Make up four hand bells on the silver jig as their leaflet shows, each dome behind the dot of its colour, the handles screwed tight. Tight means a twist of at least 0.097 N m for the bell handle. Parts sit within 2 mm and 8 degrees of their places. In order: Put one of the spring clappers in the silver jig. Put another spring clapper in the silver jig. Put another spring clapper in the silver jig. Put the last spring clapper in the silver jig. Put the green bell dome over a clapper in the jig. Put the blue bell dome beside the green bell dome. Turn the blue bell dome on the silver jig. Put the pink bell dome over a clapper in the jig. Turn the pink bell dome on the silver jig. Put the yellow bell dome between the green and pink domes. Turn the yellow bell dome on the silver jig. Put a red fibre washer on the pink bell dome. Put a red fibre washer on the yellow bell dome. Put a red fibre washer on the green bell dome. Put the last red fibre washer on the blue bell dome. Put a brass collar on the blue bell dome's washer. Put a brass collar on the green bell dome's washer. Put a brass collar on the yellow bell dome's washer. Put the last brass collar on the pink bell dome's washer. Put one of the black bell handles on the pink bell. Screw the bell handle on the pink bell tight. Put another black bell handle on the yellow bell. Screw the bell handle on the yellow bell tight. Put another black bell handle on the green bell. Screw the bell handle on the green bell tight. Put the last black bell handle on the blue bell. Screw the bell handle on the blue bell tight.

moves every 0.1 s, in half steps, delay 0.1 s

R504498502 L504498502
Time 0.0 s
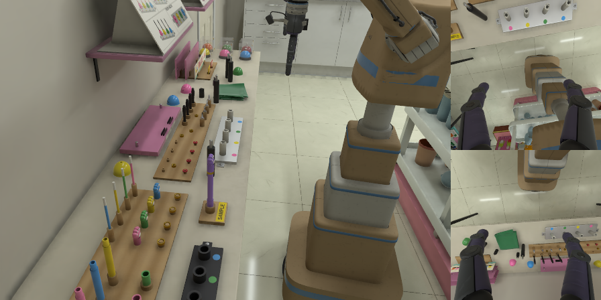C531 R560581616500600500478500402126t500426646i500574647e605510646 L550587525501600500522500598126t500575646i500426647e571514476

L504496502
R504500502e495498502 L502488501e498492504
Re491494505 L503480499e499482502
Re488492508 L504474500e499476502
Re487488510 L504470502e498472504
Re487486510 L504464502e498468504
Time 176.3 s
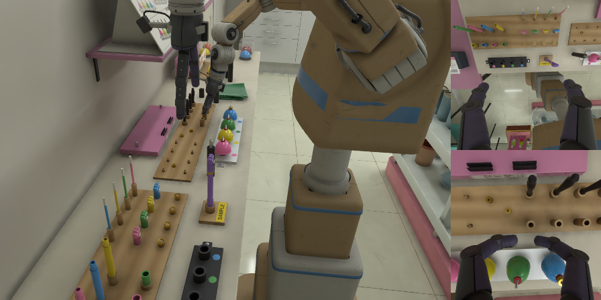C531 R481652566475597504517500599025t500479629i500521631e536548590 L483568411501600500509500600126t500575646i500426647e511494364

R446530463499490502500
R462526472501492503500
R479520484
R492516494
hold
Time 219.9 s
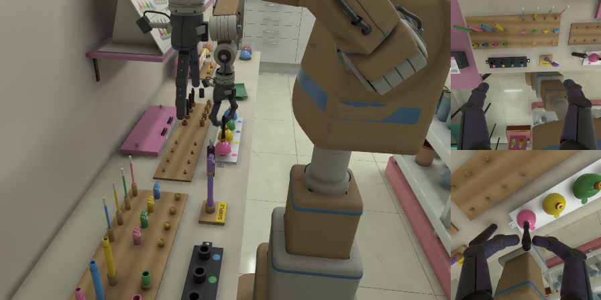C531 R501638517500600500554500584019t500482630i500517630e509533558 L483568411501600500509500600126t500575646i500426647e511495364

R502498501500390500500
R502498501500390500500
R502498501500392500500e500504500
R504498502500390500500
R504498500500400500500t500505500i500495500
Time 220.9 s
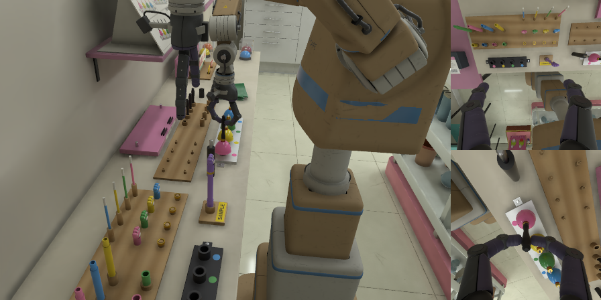C531 R501638517500600500418500557012t500486631i500514631e509533558 L483568411501600500509500600126t500575646i500426647e510495364

R502498501500588500500t500508495i500487493
R504498502500606500500
R503498499499608502500t500508496i500488494
R503498499499608502500
R502498501500610500500
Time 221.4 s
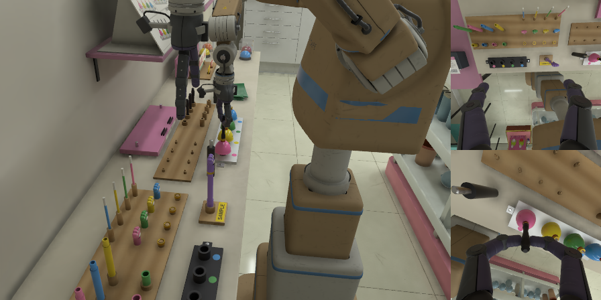C531 R501638518501600500470500595009t500487629i500512629e510537560 L483568411501600500509500600126t500575646i500426647e510495364

R504498500500608500500
R503498499500610500500e499508502
R503498499500608500500
R503496499500610500500
R503496499500610500500
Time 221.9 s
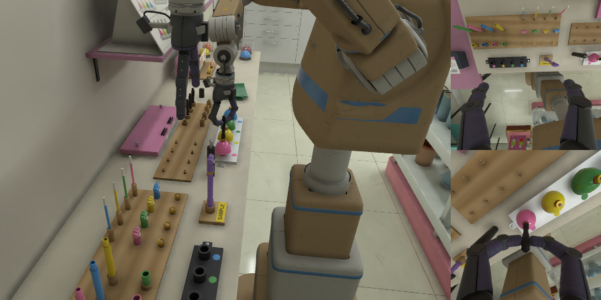C531 R501638518500600499575501566009t500487629i500512629e510540562 L484568411501600500509500600126t500575646i500426647e511495364

R503498499500608500500
R503498499500608500500
R503498499500608500500
R502498501500610500500e499506497
R502498501500610500500
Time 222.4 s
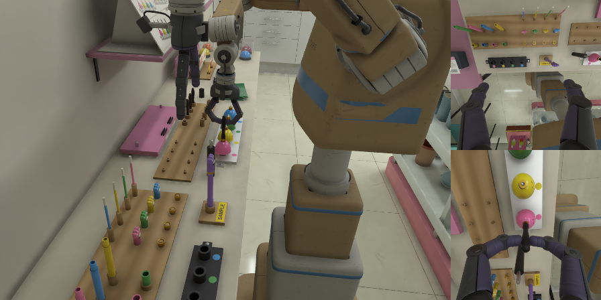C531 R501638517500600500595500469009t500487629i500512630e511545564 L484568411501600500509500600126t500575646i500426647e511495364

R503496499500610500500e497496492
R501498498500610500500
R501498498500610500500e499504497
R502498501500612500500e497494497
R502496501500612500500e497492497
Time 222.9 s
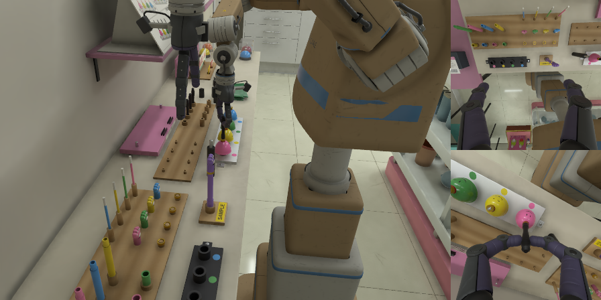C531 R501638517500600500521500402009t500487629i500512630e511545563 L483568411501600500509500600126t500575646i500426647e510494364

R503496499500608500500
R503496499500610500500e501506503
R502498501500610500500e500496500
R502498501500610500500e500496500
R502498501500600500500
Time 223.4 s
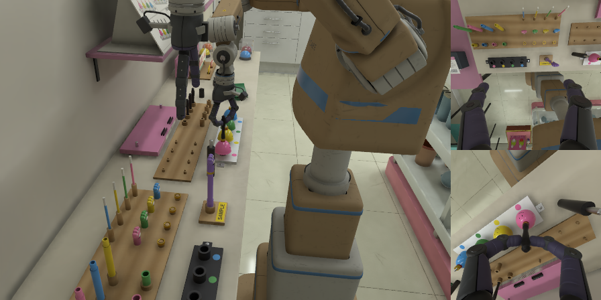C531 R501638517500600501425501434009t500487629i500512630e511544563 L484568411501600500509500600126t500575646i500426647e510494364

R503498499500564500500
R502496501
hold
hold
R503496499499500502500
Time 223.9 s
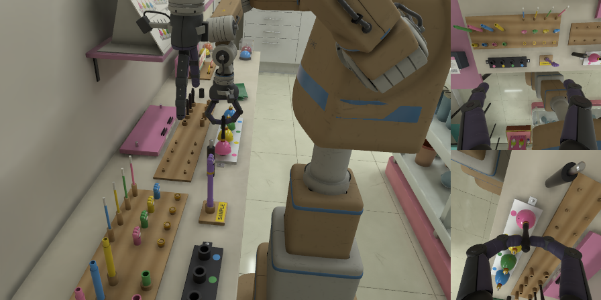C531 R500638517501600500403501477009t500487629i500512630e511545563 L483568411501600500509500600126t500575646i500426647e510494364

hold
Rt500504498i500493497
R504496500t500499500i500499500
R504496500499502502500t500498500i500502500
Rt500496500i500504500
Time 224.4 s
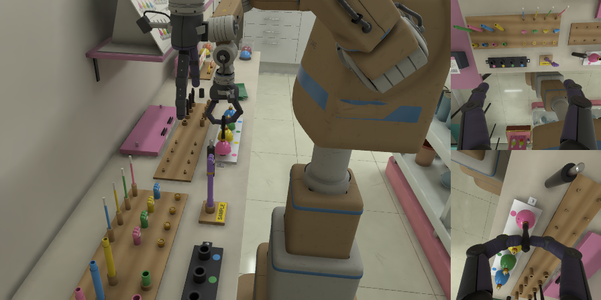C531 R501638517500600500403500477010t500486630i500512630e511545563 L483568411501600500509500600126t500575646i500426647e510494364

R502496501500474500500e497490497
R502498501500430500500
R502498501500400500500i500502500
R503496499500392500500
R503498499500390500500e495484491
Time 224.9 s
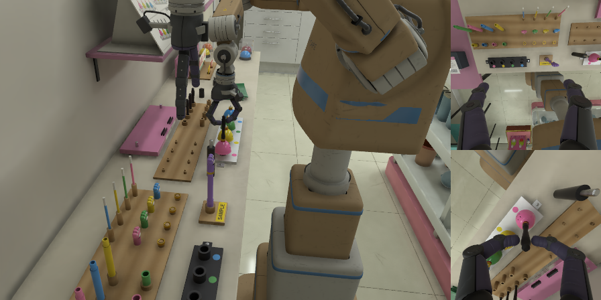C531 R501638517500600499422499437018t500482630i500516630e511543564 L483568411501600500509500600126t500575646i500426647e511495364

R503498499500388500500
R502496501500390500500
R502498501500392500500
R502498501500392500500e495484491
R503496499500392500500
